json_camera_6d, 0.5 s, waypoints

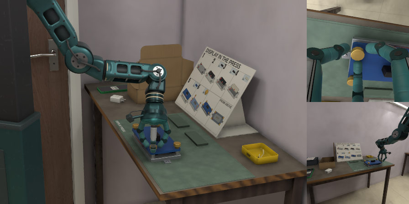R 0 149 1569, -2 92 38, 2 -38 93, 34, tips 0 -25 152, 22 13 152, -22 12 152. Base. Camera 731, 2 -94 -34
{"arm": {"position": [0.000, 0.149, 1.569], "rotation": [-0.999, -0.031, 0.013, 0.023, -0.379, 0.925], "gripper": 0.034, "thumb": [0.000, -0.025, 0.152], "index": [0.022, 0.013, 0.152], "middle": [-0.022, 0.012, 0.152]}, "base": [0.000, 0.000, 0.000]}

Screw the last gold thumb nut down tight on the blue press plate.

{"arm": {"position": [0.000, 0.150, 1.570], "rotation": [-0.408, 0.302, -0.862, -0.911, -0.192, 0.364], "gripper": 0.033, "thumb": [0.000, -0.025, 0.152], "index": [0.022, 0.012, 0.152], "middle": [-0.020, 0.012, 0.152]}, "base": [-0.001, 0.000, 0.000]}
